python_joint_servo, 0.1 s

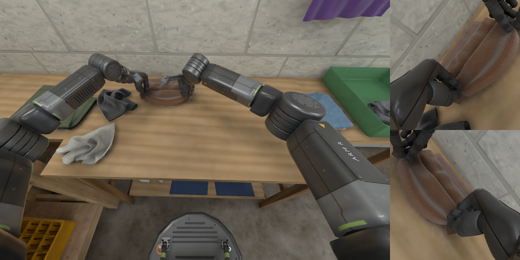R joints 87 6 -80 61 -129 59 -142, 674 50 828, 7 0 -100, 93 37 6, 0, tips 16 37 125, 23 52 126, 4 50 126, -13 47 122, -28 49 109. L joints 79 39 -66 72 66 -56 7, 684 236 828, 7 0 -100, -92 38 -6, 0, tips 16 -39 125, 22 -53 126, 4 -51 125, -12 -47 122, -28 -49 109. Torso joints 198. Base. Head 0 46. Camera 144 2 1272, 59 0 -81, 0 -100 0
right.servo_j([1.515, 0.100, -1.390, 1.063, -2.258, 1.038, -2.474])
right.gripper.move(0.000)
right.move_thumb(0.016, 0.037, 0.125)
right.move_index(0.023, 0.052, 0.126)
right.move_middle(0.004, 0.050, 0.126)
right.move_ring(-0.013, 0.047, 0.122)
right.move_little(-0.028, 0.049, 0.109)
left.servo_j([1.379, 0.688, -1.153, 1.259, 1.153, -0.973, 0.129])
left.gripper.move(0.000)
left.move_thumb(0.016, -0.039, 0.125)
left.move_index(0.022, -0.053, 0.126)
left.move_middle(0.004, -0.051, 0.125)
left.move_ring(-0.012, -0.047, 0.122)
left.move_little(-0.028, -0.049, 0.109)
torso.move(0.198)
base.move(0.000, 0.000, 0.000)
head.move(0.001, 0.799)

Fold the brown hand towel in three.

right.servo_j([1.545, 0.113, -1.386, 1.102, -2.263, 1.061, -2.457])
right.move_thumb(0.019, 0.070, 0.110)
right.move_index(0.019, 0.034, 0.118)
right.move_middle(0.005, 0.042, 0.122)
left.servo_j([1.400, 0.706, -1.139, 1.301, 1.142, -0.991, 0.149])
left.move_thumb(0.018, -0.070, 0.110)
left.move_index(0.019, -0.034, 0.118)
left.move_middle(0.005, -0.043, 0.121)
head.move(-0.002, 0.798)
